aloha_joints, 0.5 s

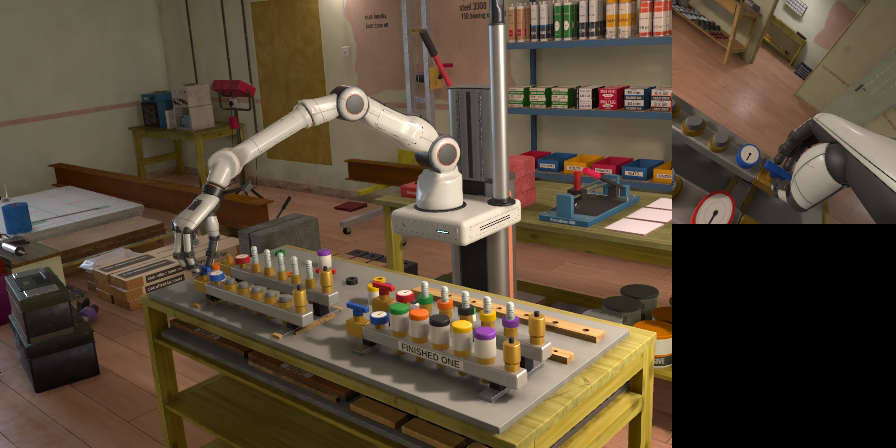R joints 21 51 62 15 39 -46, 848 -218 114, 2 2 -100, 100 -1 2, 22, tips 21 45 176, 33 88 178, 9 89 178, -14 59 85, -31 57 77. Torso joints 535. Base. Camera 1916 1473 742, -66 -70 -27, -71 70 -8
[0.359, 0.889, 1.084, 0.256, 0.674, -0.807, 0.16, 0.021, 0.045, 0.176, 0.033, 0.088, 0.178, 0.009, 0.089, 0.178, -0.014, 0.059, 0.085, -0.031, 0.057, 0.077, 0.535, 0.000, 0.000, 0.000]

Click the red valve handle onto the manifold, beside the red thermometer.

[0.359, 0.723, 1.259, 0.295, 0.684, -0.877, 0.18, 0.021, 0.044, 0.176, 0.033, 0.089, 0.178, 0.009, 0.089, 0.178, -0.014, 0.058, 0.093, -0.031, 0.056, 0.084, 0.535, 0.000, 0.000, 0.000]
